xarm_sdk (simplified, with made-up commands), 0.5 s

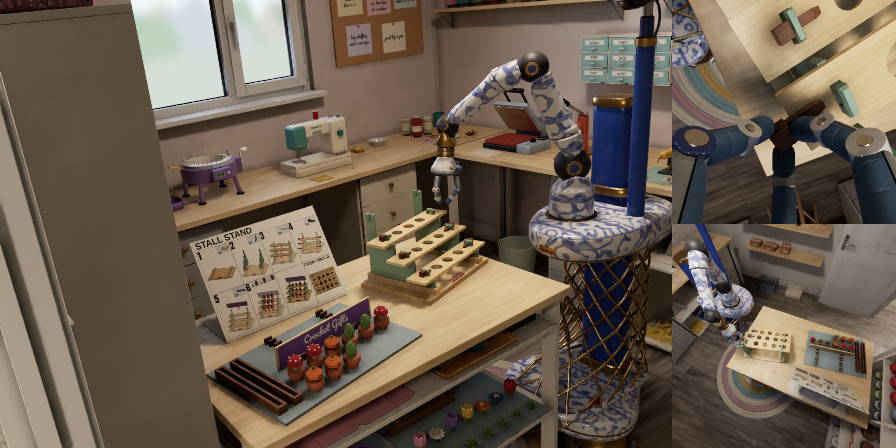R 345 -303 993, 20 5 -98, 69 -71 10, 14, tips 0 -17 146, 13 7 146, -13 7 146. Base. Camera 1736 1207 1661, -50 -80 -33, -82 56 -10
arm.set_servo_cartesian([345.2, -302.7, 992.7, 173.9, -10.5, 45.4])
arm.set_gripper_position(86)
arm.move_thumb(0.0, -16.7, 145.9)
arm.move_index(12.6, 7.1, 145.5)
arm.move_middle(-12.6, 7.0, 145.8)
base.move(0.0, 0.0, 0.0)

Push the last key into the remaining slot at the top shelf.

arm.set_servo_cartesian([354.7, -310.5, 986.1, 173.2, -11.2, 44.5])
arm.set_gripper_position(0)
arm.move_thumb(0.0, -8.2, 142.0)
arm.move_index(9.3, 4.3, 144.2)
arm.move_middle(-3.8, -2.3, 139.8)
base.move(0.1, -0.2, 0.0)
